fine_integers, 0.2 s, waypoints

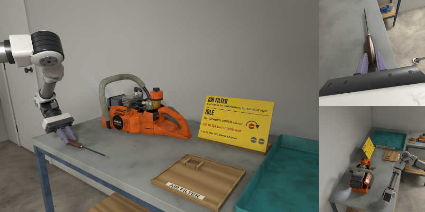R 643 115 20, 30 -69 -66, -92 -40 0, 22. Base. Camera 554 -807 364, 47 85 -24, 87 -49 -4
64331,11529,2008,20987,-13794,9482,2180,0,0,0

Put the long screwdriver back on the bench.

64321,11576,1968,21036,-13806,9409,4180,68,-28,0
